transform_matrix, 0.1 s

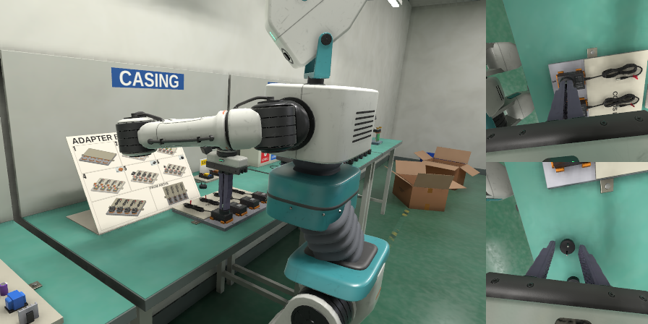R 291 -352 826, 0 0 -100, 96 -29 0, 51. L 312 51 863, 1 0 -100, 100 0 1, 3. Base. Camera -264 782 1227, 56 -80 -23, -81 -58 5
right matrix: 0.292 0.956 -0.002 0.291 0.956 -0.292 -0.002 -0.352 -0.003 -0.001 -1.000 0.826; gripper: 0.051
left matrix: -0.004 1.000 0.006 0.312 1.000 0.004 -0.002 0.051 -0.002 0.006 -1.000 0.863; gripper: 0.003
base: 0.000 0.000 0.000

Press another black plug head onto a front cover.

right matrix: 0.292 0.956 -0.004 0.292 0.956 -0.292 -0.002 -0.352 -0.003 -0.003 -1.000 0.825
left matrix: -0.005 1.000 0.000 0.312 1.000 0.005 -0.004 0.051 -0.004 0.000 -1.000 0.845; gripper: 0.000
